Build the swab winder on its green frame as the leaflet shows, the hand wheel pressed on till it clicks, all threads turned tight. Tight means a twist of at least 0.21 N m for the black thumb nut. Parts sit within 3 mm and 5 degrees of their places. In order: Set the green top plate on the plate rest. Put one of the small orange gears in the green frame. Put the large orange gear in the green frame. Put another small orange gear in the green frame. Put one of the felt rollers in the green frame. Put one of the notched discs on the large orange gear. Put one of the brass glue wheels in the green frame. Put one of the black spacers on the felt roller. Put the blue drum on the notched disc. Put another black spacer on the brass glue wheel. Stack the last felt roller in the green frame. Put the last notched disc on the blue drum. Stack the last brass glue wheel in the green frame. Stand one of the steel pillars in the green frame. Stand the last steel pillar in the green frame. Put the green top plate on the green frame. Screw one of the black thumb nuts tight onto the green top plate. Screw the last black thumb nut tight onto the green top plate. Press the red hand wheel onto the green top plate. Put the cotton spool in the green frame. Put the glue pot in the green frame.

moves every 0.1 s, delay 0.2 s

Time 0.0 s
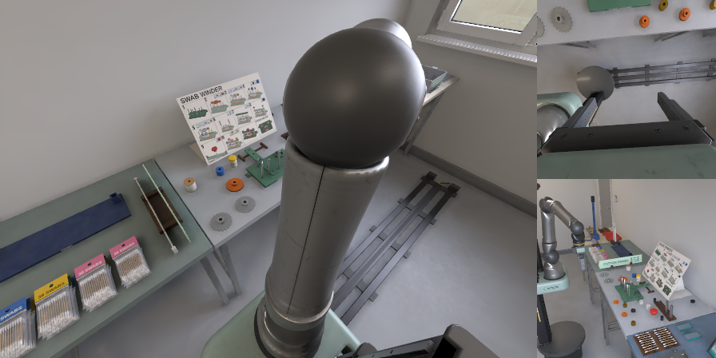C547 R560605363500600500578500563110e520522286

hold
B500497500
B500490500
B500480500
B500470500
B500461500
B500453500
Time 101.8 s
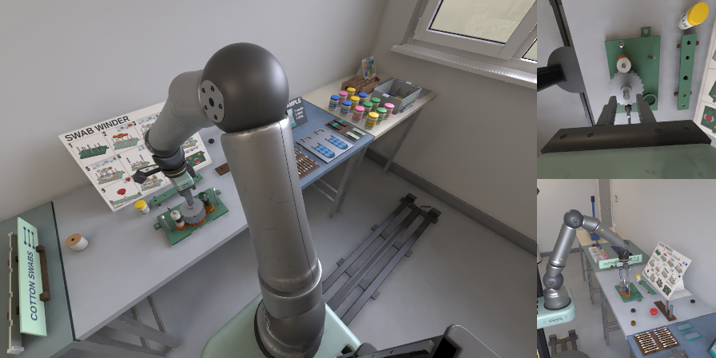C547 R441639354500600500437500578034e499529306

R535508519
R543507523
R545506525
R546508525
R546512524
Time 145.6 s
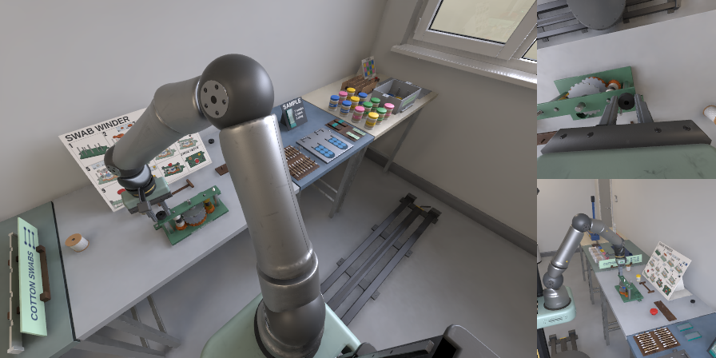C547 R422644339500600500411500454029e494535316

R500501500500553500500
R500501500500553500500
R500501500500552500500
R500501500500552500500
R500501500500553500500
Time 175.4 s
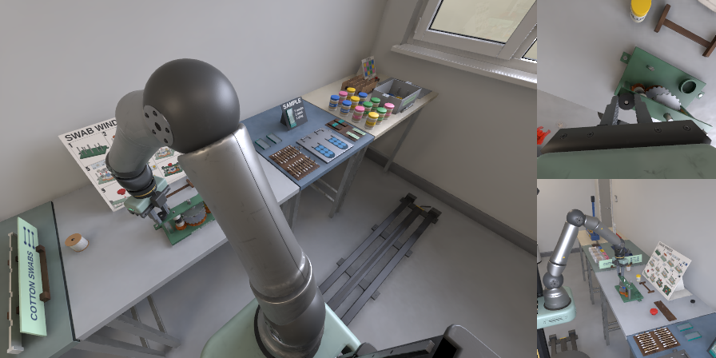C547 R422645339500600500543500590027e484532301

hold
R500500500500502500511
hold
hold
hold
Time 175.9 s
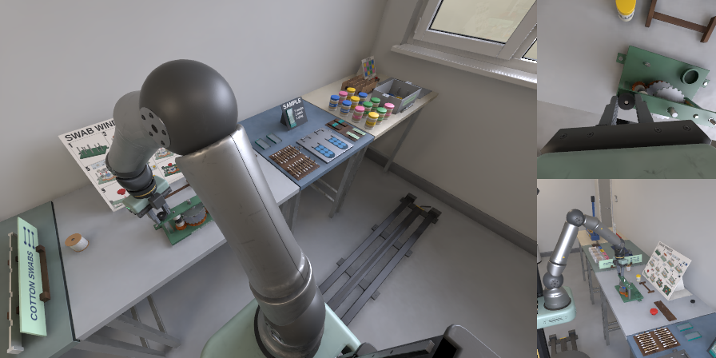C547 R423645339500600500551500586038e484532301

hold
hold
R500490500
R501480502500500500507
R508476511501501501500
R515479523501502502500
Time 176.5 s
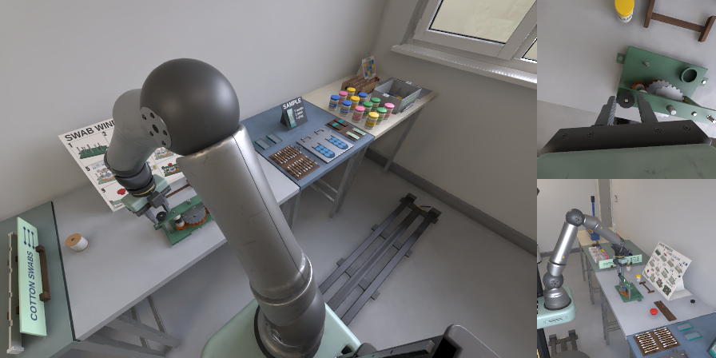C547 R423642339500600500552500586038e485531300

R522487534502502503500
R527496541502502503500
R529500545502502504500
R529500545503502504500
R528501545503503504500
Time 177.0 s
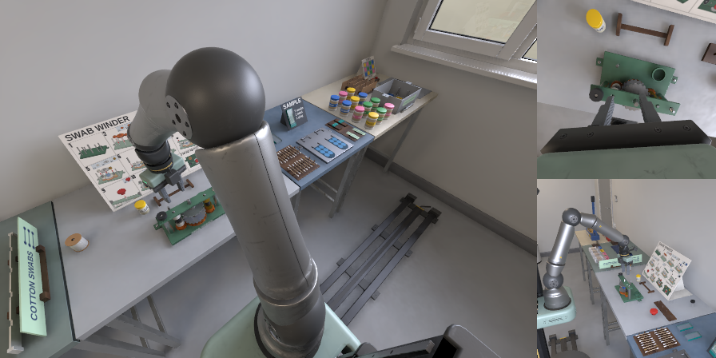C547 R433635355495600503555500584045e492529300

R528502545503503504500
R527504546503502504500
R525505547504502505500
R523507548505503506500
R522508548505503506500
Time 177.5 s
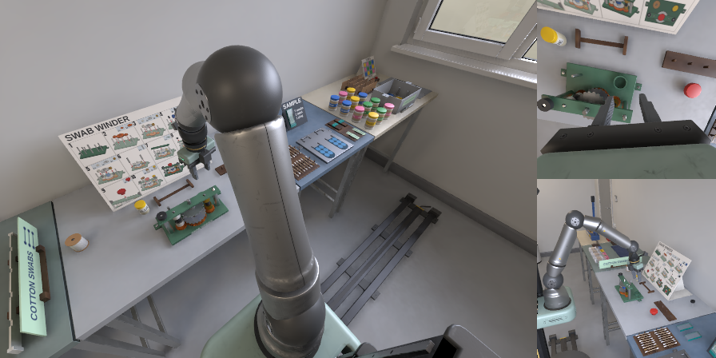C547 R448636380488599509558500581045e497531308

R520510548505502507500
R519511549506502507500
R519511549506503507500
R517511548506503507500
R511512549506502507500
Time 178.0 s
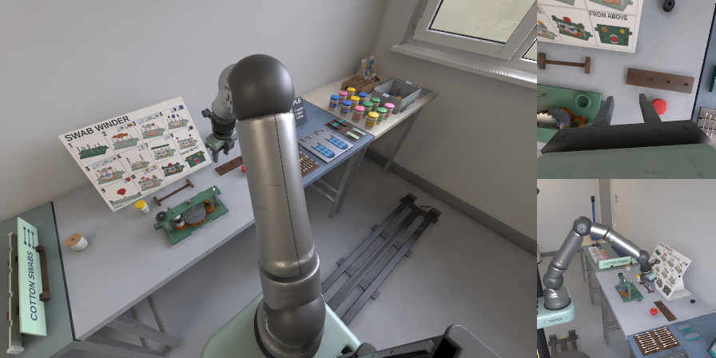C547 R460641407476595519562500579045e502537322

R503512549506502507500
R494513547506502507500
R486513543506502506500
R479513539505501505500
R473513535504500505500
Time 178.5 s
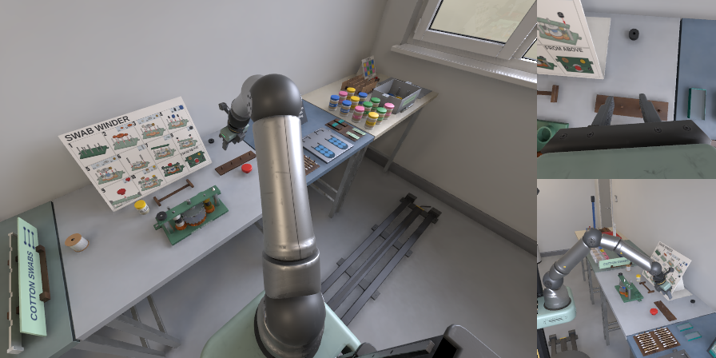C547 R463648433465589530565500576045e508550339

R470513533504500505500
R469512531504500504500
R469512530504500504500
R469512530504500505500
R471511527504500504500
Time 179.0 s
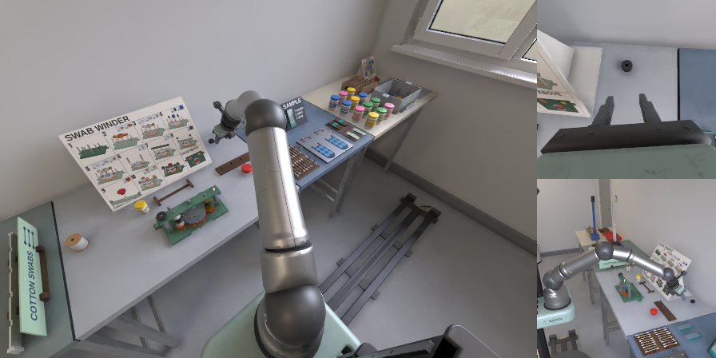C547 R449654453458583536565500576045e503568352

R475509522503500503500
R483505514502500502500
R493502506
R498500502
hold
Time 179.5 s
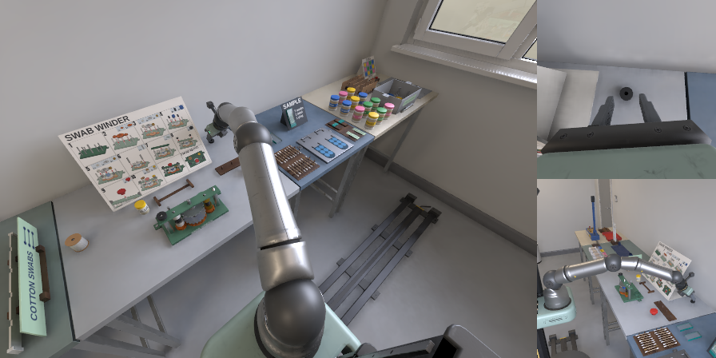C547 R437659464454579540565500576045e495587359

hold
hold
hold
R496507502
R493513505
R491519507
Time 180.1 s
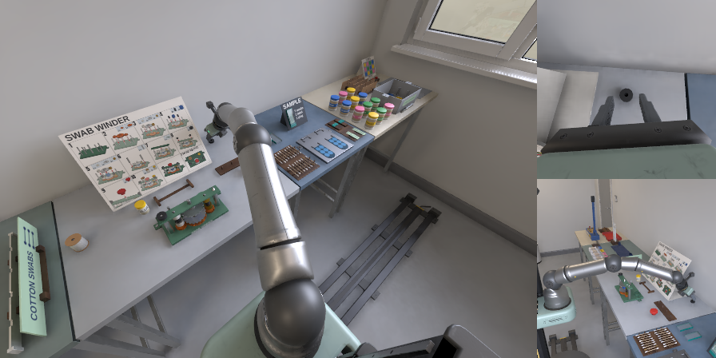C547 R437659465454579540565500576045e495588359

R491517507
R493513505
R496506502
R499501501
hold
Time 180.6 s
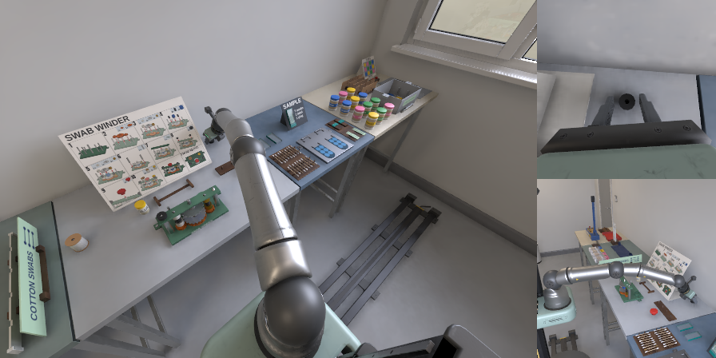C547 R433667467454579540565500576045e491600361

hold
R500499500500500501477
hold
R500500500
hold
